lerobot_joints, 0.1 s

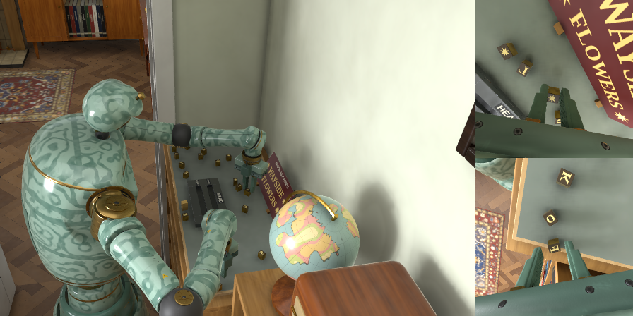R joints 87 76 -84 138 -131 107 -84, 347 -298 903, 0 0 -100, 93 37 0, 35. L joints 78 7 -55 68 108 -137 -41, 583 62 904, 0 -1 -100, 62 -79 1, 19. Torso joints 268. Base. Camera 58 -1117 1941, 30 76 -58, 94 -33 5
{"right_j1.pos": 87.2, "right_j2.pos": 76.2, "right_j3.pos": -83.7, "right_j4.pos": 138.2, "right_j5.pos": -131.0, "right_j6.pos": 106.8, "right_j7.pos": -83.7, "right_grip.pos": 32, "left_j1.pos": 77.6, "left_j2.pos": 7.2, "left_j3.pos": -55.2, "left_j4.pos": 68.2, "left_j5.pos": 108.2, "left_j6.pos": -137.4, "left_j7.pos": -41.4, "left_grip.pos": 17, "t1.pos": 267.6, "forward.pos": 0.0, "left.pos": 0.0, "turn_left.pos": 0.0}

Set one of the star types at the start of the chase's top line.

{"right_j1.pos": 87.2, "right_j2.pos": 76.2, "right_j3.pos": -83.7, "right_j4.pos": 138.2, "right_j5.pos": -131.0, "right_j6.pos": 106.7, "right_j7.pos": -83.7, "right_grip.pos": 32, "left_j1.pos": 80.0, "left_j2.pos": 9.7, "left_j3.pos": -59.1, "left_j4.pos": 74.9, "left_j5.pos": 115.8, "left_j6.pos": -139.2, "left_j7.pos": -29.1, "left_grip.pos": 7, "t1.pos": 267.7, "forward.pos": -0.1, "left.pos": 0.2, "turn_left.pos": 0.0}
